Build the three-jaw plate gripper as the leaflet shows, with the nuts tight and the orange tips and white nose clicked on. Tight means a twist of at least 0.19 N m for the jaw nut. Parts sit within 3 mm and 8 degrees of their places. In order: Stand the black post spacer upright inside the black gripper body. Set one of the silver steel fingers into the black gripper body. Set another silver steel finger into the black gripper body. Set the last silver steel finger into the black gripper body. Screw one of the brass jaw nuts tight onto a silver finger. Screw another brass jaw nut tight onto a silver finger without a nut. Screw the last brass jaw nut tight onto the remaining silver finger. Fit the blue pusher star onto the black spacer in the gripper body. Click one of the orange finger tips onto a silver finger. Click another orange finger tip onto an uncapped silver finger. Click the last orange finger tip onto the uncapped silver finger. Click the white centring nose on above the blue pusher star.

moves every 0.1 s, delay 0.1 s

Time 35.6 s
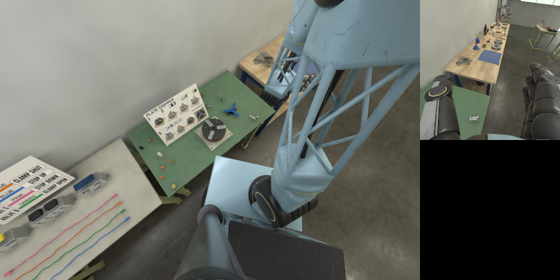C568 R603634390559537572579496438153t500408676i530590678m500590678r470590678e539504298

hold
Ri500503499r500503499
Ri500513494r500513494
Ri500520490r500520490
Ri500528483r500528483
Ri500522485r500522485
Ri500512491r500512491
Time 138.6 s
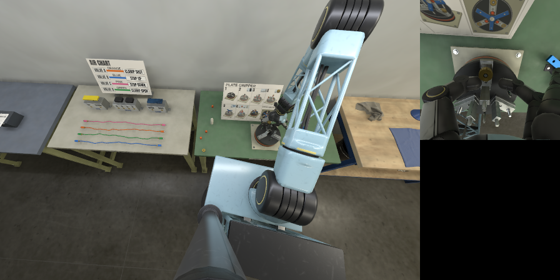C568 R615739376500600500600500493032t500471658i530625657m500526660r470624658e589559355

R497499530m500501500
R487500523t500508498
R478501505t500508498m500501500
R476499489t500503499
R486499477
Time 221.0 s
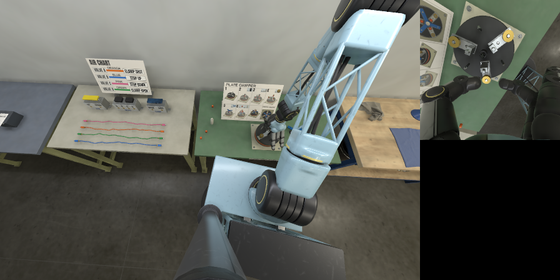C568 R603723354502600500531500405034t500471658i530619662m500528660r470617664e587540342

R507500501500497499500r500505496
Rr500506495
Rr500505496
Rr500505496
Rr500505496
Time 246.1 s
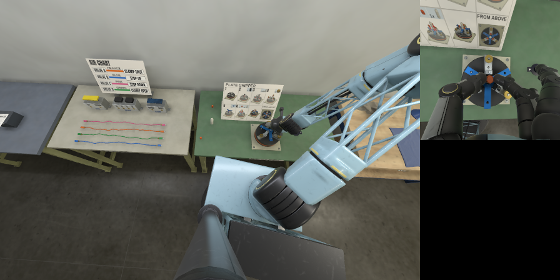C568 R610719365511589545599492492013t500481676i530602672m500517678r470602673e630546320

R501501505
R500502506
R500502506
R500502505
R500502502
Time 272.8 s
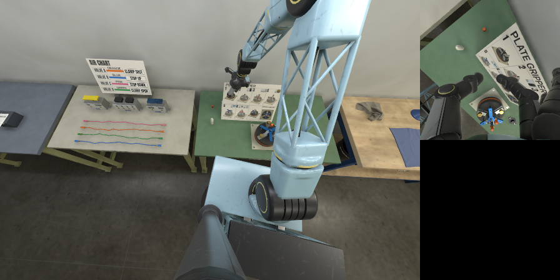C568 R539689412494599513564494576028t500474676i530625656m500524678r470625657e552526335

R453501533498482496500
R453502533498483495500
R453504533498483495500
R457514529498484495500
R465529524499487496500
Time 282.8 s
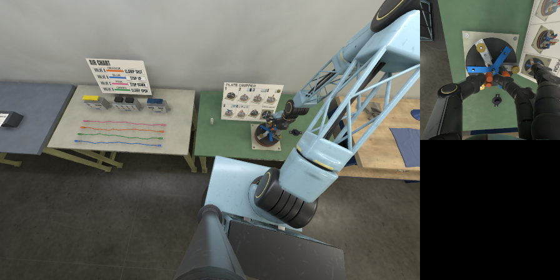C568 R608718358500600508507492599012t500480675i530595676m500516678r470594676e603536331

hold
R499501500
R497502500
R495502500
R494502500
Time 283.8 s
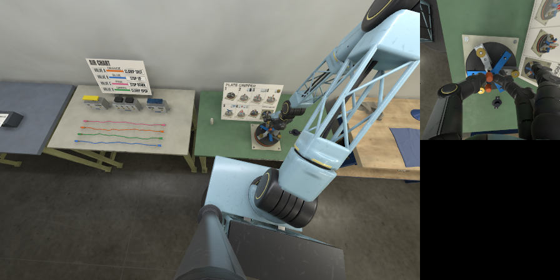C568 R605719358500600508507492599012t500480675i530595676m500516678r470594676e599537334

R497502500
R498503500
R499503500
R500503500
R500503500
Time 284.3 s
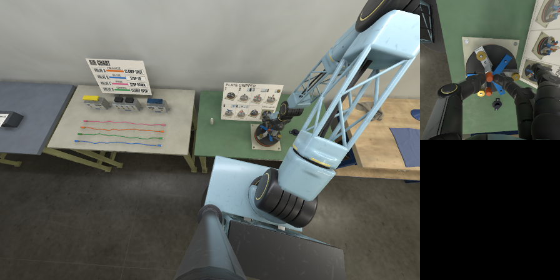C568 R603721358500600508507492599012t500480675i530595676m500516678r470594676e598538336

R500503500
R500503500
R500503500
R500504500
R500504500
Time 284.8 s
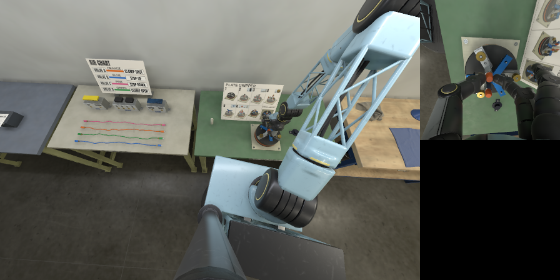C568 R603722358500600508507492599012t500480675i530595676m500516678r470594676e598539337

R500504500
R500504500
R500503500
hold
R500500500
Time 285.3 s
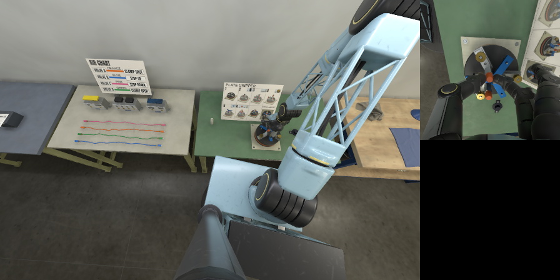C568 R603724358500600508507492599012t500480675i530595676m500516678r470594676e598541339

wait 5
Rt500504499m500493498
Rt500501500m500499500
Rt500499500m500501500
hold
Rt500499500m500501500
Rt500498500i500502499m500501500r500502499
Rt500496500i500504498m500504500r500504498
Rt500496500
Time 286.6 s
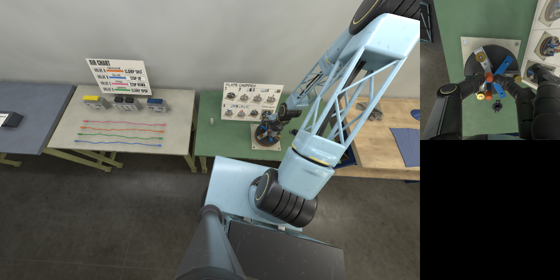C568 R603724358500600508507492599017t500478675i530596676m500518678r470595676e598541339

Ri500510495m500504500r500510495
Rt500499500i500516491r500514493
R500498500t500501500i500518489r500520488
R500496500t500501500i500515489r500514491
R500494499i500511491r500512491
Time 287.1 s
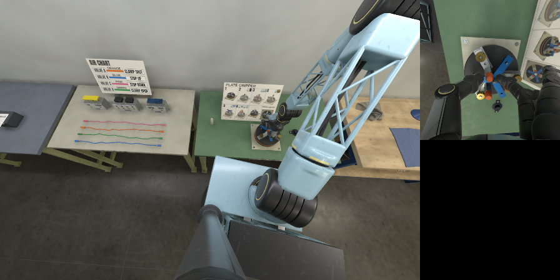C568 R603724358500600508507492599024t500475675i530615665m500523679r470614666e598541338

R500494499i500508493r500508493
R500494500t500501501m500496500r500507495
R500494500t500504501m500494500
R500494500
R499495500t500505500m500494500
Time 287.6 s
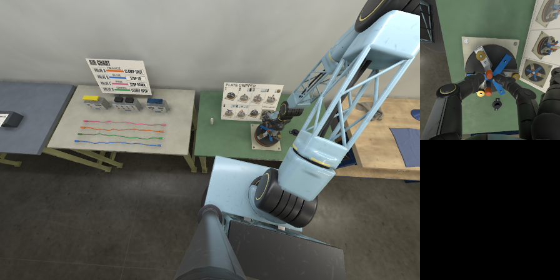C568 R604721358500600508507492599018t500477676i530624657m500519679r470625657e598538336

R499497500t500506500m500494500
Rt500506500m500494500
R500502500t500506500m500494500
R500505500t500506500m500494500
R500506500t500506500
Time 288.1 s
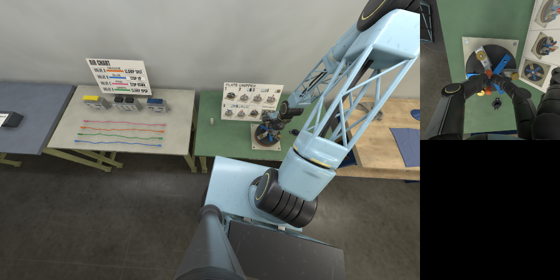C568 R603720358500600508507492599002t500485676i530624657m500511679r470625657e598537335

R500506500t500501499m500498499
R500508499t500505497i500498502m500491496r500497503
R500510500i500496504r500495504
R500512500i500494505r500495504
R500500500i500496503
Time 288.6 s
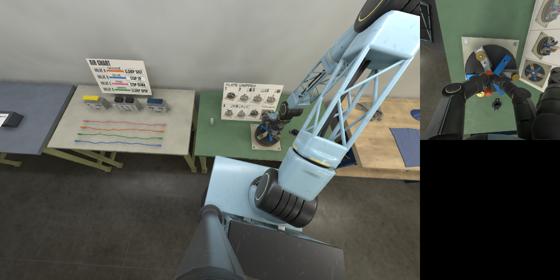C568 R603721358500600508507492599000t500486675i530622659m500509677r470621660e598538337

Rt500505499i500499501r500497503
Ri500498501
Rr500497502
Ri500498501r500501499
Ri500499501r500502498
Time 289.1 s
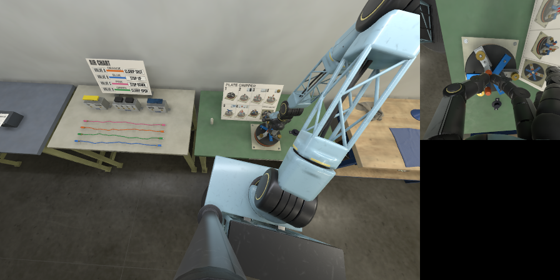C568 R603720358500600508507492599000t500488675i530616663m500508678r470617664e598538336

R500500499r500499500
R500492499
R500486499t500502499m500493497r500498501
R500485500t500497500i500503498m500501499r500503498
R500491499t500490500i500507495m500511500r500506496
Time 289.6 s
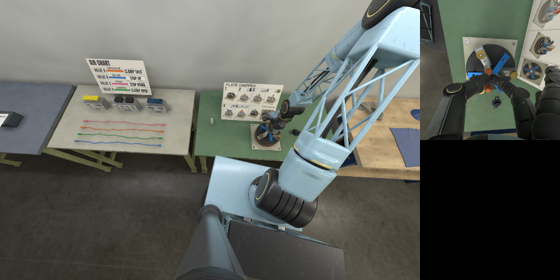C568 R603717358500600508507492599000t500488675i530616664m500507678r470616663e598535333

R500496501t500486501i500508493m500517501r500507494
Rm500515501r500505496
Ri500504496
hold
R498500501500501500500i500505496
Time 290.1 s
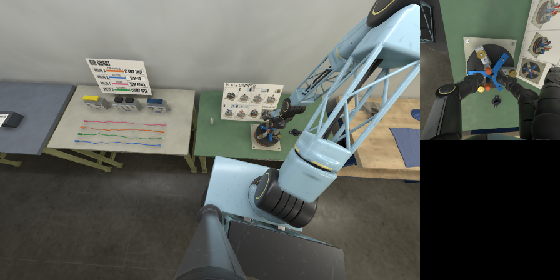C568 R603715358500600508507492599027t500474676i530621660m500524678r470625657e598533331

R490499503500505501500t500496500i500503497m500504500
R479499507500509502500t500495500i500503497m500505500
R467502512500515504500i500501499
R457506516500519505500
R452509517501521505500
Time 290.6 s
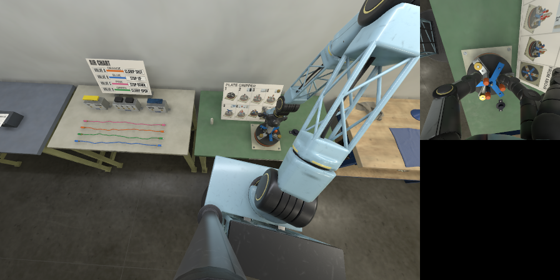C568 R593715362498600508523492597036t500470676i530625657m500529678r470625657e594533333

R450509517502521505500
R449508517502522505500
R450508517502522506500
R450508518503522505500
R450508518503522505500
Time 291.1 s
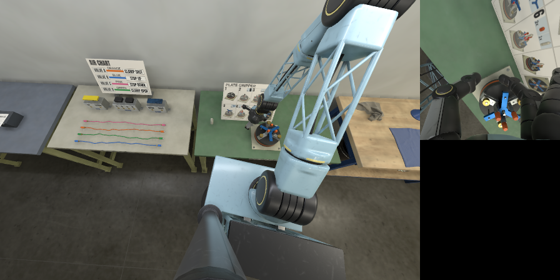C568 R568720371493599513559494580037t500469676i530625657m500529678r470625657e580538342

R448508517504522505500
R449509517504522504500
R450509517505522504500
R449509517505522503500
R449508517505522503500
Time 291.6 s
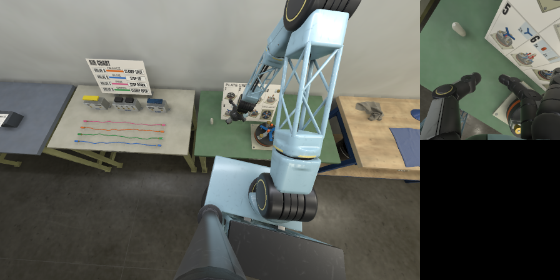C568 R542725381493597522587495550037t500469676i530625657m500529678r470625657e562543350

R449508517505522503500
R449509516505522502500e442513503
R451509516506521501500e437513499
R454510515505519501500e441514496
R462512512504516501500e450516496
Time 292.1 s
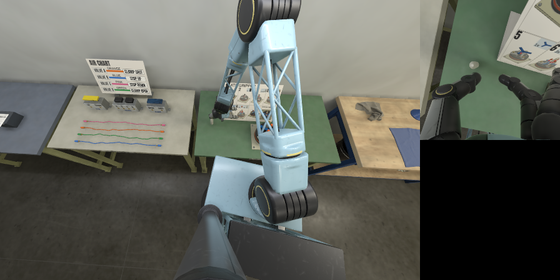C568 R516729390500595532599496512037t500469676i530625657m500529678r470625657e535550352

R474514509504511500500
R483514505503507500500
R492513503
R498509501
R501505500
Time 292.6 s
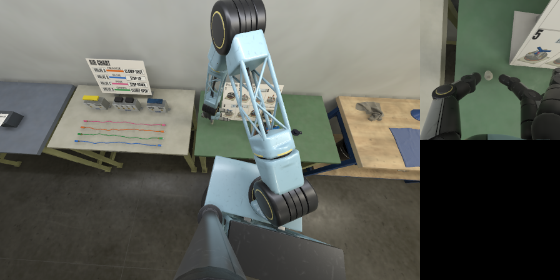C568 R506736394505593535600496496037t500469676i530625657m500529678r470625657e518558353

R501502500500500500500
hold
hold
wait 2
R499508499
R499516499
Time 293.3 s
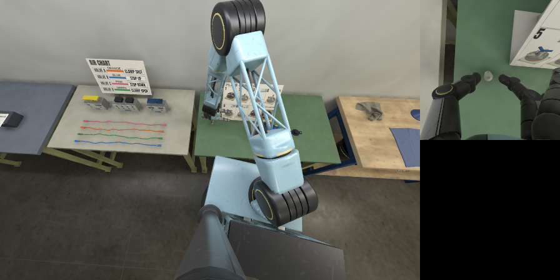C568 R506737394505593535600496496037t500469676i530625657m500529678r470625657e518559354

R499521500
R499520500
R500515500501500500500
R500510499
hold
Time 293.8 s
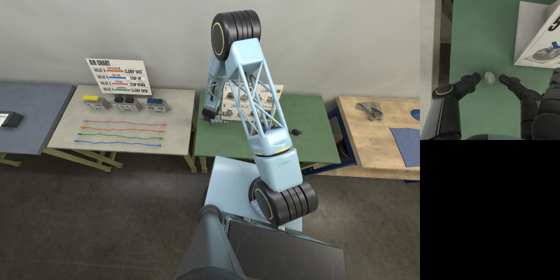C568 R505746394505593535600496496037t500469676i530625657m500529678r470625657e518568358

hold
R501500500
Rt500503500m500498500
Rt500506500m500495500
Rm500495500
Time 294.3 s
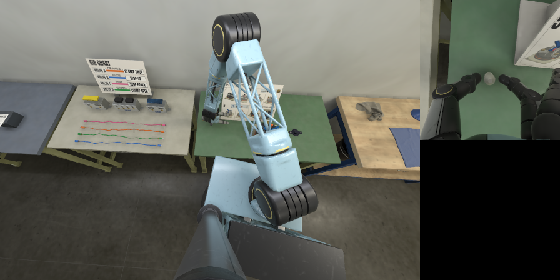C568 R505747394505593536600496496036t500470676i530625657m500528678r470625657e519569359

R500500499t500506500m500495500
Rt500506500m500495500
Rt500506500m500495500
Rt500506500m500495500
Rt500503499m500496499
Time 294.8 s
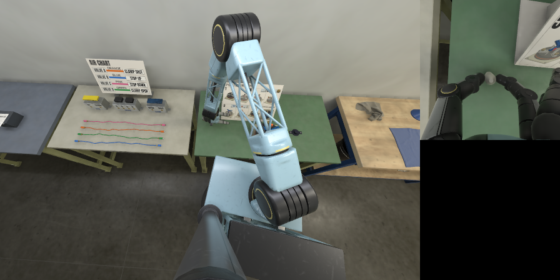C568 R505747394505593536600496496021t500478676i530625657m500522678r470625657e519569359

Rt500507497i500495504m500488496r500497502
Rt500512495i500493506m500480492r500493506
Rt500513494i500493506m500479491r500493506
Rt500514494i500492506m500478491r500492506
Rt500514495i500492506r500492506
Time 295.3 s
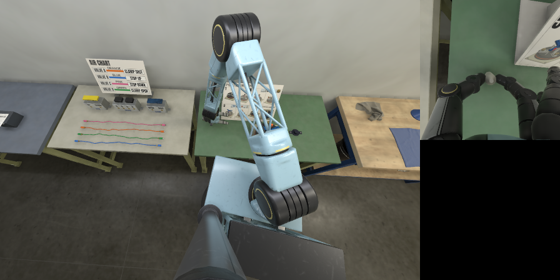C568 R505747394505593536600496496018t500479676i530618662m500521678r470618663e519569359

Ri500492506r500492506
Ri500492505r500492505
R501498500i500492505r500492505
R503490499i500492505r500494504
R508481498i500492505r500493504
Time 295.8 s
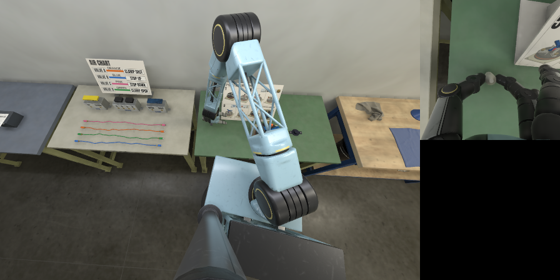C568 R506746394505593536600496496018t500479676i530606671m500521678r470606671e519569359

R522476496500501500500
R538476493500502500500r500498501
R549479491500502500500r500498501
R552482489500502500500
R552483489500502500500
